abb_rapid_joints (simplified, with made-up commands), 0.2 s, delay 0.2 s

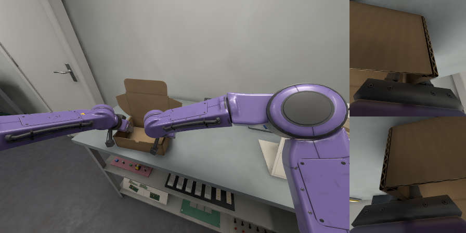R joints 134 6 55 97 -60 -80 122, 548 -20 32, 53 -22 -82, 31 95 -5, 14. L joints 140 38 37 104 -69 -46 50, 615 197 28, 56 -12 -82, 30 95 7, 36. Torso joints 574. Base. Camera 136 -8 455, 80 -8 -60, -10 -100 0
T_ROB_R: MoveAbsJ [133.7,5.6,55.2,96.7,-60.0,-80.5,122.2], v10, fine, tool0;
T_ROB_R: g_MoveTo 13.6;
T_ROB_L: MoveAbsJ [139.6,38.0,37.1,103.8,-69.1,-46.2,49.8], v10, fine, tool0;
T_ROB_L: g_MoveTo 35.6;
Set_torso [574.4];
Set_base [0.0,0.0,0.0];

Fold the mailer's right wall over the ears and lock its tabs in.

T_ROB_R: MoveAbsJ [133.3,14.1,54.7,102.7,-66.8,-77.8,115.7], v200, fine, tool0;
T_ROB_R: g_MoveTo 6.8;
T_ROB_L: MoveAbsJ [142.5,31.2,35.4,107.2,-72.0,-46.1,65.1], v150, fine, tool0;
